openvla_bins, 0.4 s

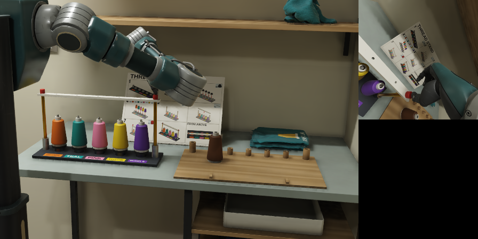R -87 -109 1716, 31 91 28, 3 -30 95, 19, tips 14 23 124, 15 71 125, 6 43 74, -10 40 66, -22 39 60. Base. Camera 602, 2 -97 -26

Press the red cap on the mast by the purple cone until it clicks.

131 114 126 128 128 128 129 131 110 127 128 141 128 128 128 128 128 128 128 128 128 128 128 128 128
